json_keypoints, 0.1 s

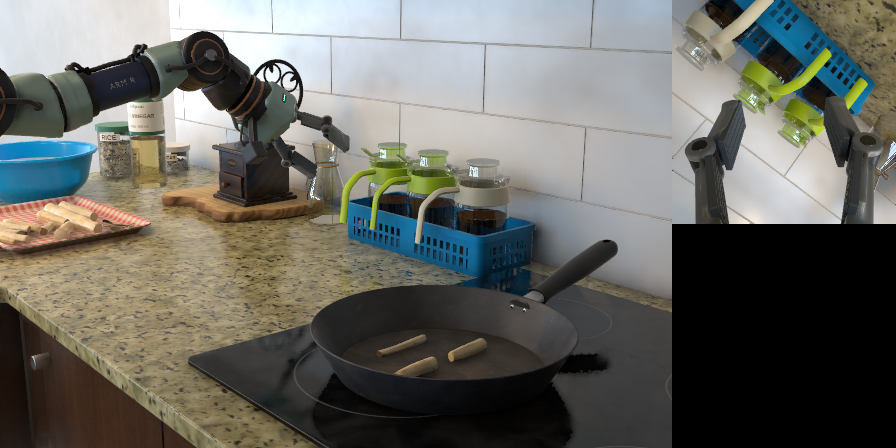R 514 -55 165, 77 -21 -60, -29 73 -62, 60. Base. Camera -291 -1078 390, 61 75 -24, 78 -63 -1
{"arm": {"points": [422.2, -30.1, 237.2, 525.9, -84.6, 189.4, 503.0, -26.1, 139.9]}, "base": [0.0, 0.0, 0.000]}

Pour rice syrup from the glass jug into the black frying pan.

{"arm": {"points": [448.9, -54.7, 237.1, 539.7, -123.3, 182.0, 537.9, -51.3, 147.3]}}
